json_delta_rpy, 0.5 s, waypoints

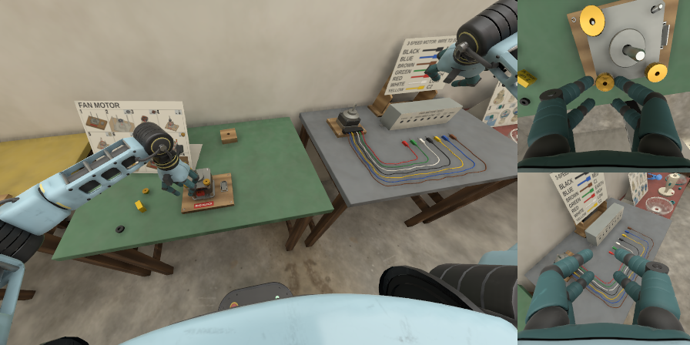R 523 -609 1239, 47 -67 -57, -82 -58 0, 28, tips 18 -22 131, 19 22 131, -19 22 131, -19 -23 131. L 482 181 941, 0 0 -100, -19 -98 0, 26, tips 19 21 131, 19 -21 131, -19 -21 131, -19 21 131. Base. Camera 127 -14 1445, 60 -10 -79, -17 -99 0

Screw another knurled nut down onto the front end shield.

{"right": {"position": {"x": 0.1, "y": -0.3, "z": -0.2}, "thumb": {"thumb_x": 0.0, "thumb_y": -0.2, "thumb_z": 0.0}, "index": {"index_x": 0.0, "index_y": -0.1, "index_z": 0.1}, "middle": {"middle_x": 0.0, "middle_y": 0.3, "middle_z": 0.1}, "ring": {"ring_x": 0.0, "ring_y": 0.7, "ring_z": -0.1}}, "left": {"position": {"x": -0.6, "y": -1.8, "z": -0.7}, "rotation": {"roll": 0.1, "pitch": 0.1, "yaw": 4.7}, "grip": 0.03, "thumb": {"thumb_x": -0.1, "thumb_y": -22.0, "thumb_z": -9.0}, "index": {"index_x": 0.0, "index_y": 31.4, "index_z": -15.4}, "middle": {"middle_x": 0.0, "middle_y": 30.7, "middle_z": -14.2}, "ring": {"ring_x": 0.0, "ring_y": -31.1, "ring_z": -14.4}}}
